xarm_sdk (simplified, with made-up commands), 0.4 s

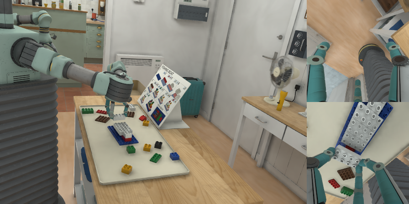R 378 -325 84, -2 0 -100, -93 37 1, 40, tips 0 -67 146, 5 7 146, -5 7 146. L 416 408 230, 0 0 -100, 70 -71 0, 142, tips 0 82 147, 71 -41 147, -71 -41 147. Base. Camera -472 -1247 648, 73 58 -35, 65 -75 12
right.set_servo_cartesian([378.3, -325.3, 83.6, 179.1, -0.2, -111.8])
right.set_gripper_position(237)
right.move_thumb(0.0, -66.6, 145.6)
right.move_index(5.3, 6.6, 145.9)
right.move_middle(-5.3, 6.5, 145.6)
left.set_servo_cartesian([416.5, 407.8, 229.6, 179.9, 0.2, 44.8])
left.set_gripper_position(850)
left.move_thumb(0.0, 82.0, 146.6)
left.move_index(71.1, -41.0, 146.5)
left.move_middle(-71.1, -41.0, 146.5)
base.move(0.0, 0.0, 0.0)

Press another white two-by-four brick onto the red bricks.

right.set_servo_cartesian([379.3, -325.4, 76.1, 179.1, -0.2, -111.8])
right.set_gripper_position(228)
right.move_thumb(0.0, -32.9, 143.8)
right.move_index(-20.8, -13.4, 121.9)
right.move_middle(19.7, -12.5, 121.7)
left.set_servo_cartesian([416.6, 407.8, 229.6, 179.9, 0.3, 44.8])
